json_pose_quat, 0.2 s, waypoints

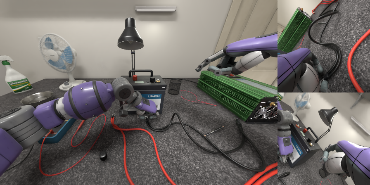R 458 -238 252, 38 0 -93, 82 47 33, 0, tips 33 78 94, 29 110 122, 5 41 64, -10 37 59. L 551 -41 8, 28 3 -96, -9 100 1, 12, tips 18 -28 107, 18 -67 108, 6 -43 74, -10 -40 66. Base. Head 0 29. Camera 202 0 347, 88 0 -48, 0 -100 0
{"right": {"position": [0.458, -0.238, 0.252], "rotation": [0.163, 0.505, 0.842, 0.100], "gripper": 0.000, "thumb": [0.033, 0.078, 0.094], "index": [0.029, 0.110, 0.122], "middle": [0.005, 0.041, 0.064], "ring": [-0.010, 0.037, 0.059]}, "left": {"position": [0.551, -0.041, 0.008], "rotation": [0.141, -0.046, 0.989, 0.009], "gripper": 0.012, "thumb": [0.018, -0.028, 0.107], "index": [0.018, -0.067, 0.108], "middle": [0.006, -0.043, 0.074], "ring": [-0.010, -0.040, 0.066]}, "base": [0.000, 0.000, 0.000], "head": [-0.001, 0.498]}

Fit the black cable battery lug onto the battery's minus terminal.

{"right": {"position": [0.458, -0.237, 0.251], "rotation": [0.164, 0.506, 0.841, 0.100], "thumb": [0.033, 0.078, 0.095], "index": [0.029, 0.111, 0.121], "middle": [0.005, 0.040, 0.065], "ring": [-0.010, 0.037, 0.058]}, "left": {"position": [0.551, -0.041, 0.005], "gripper": 0.013, "ring": [-0.010, -0.041, 0.067]}}
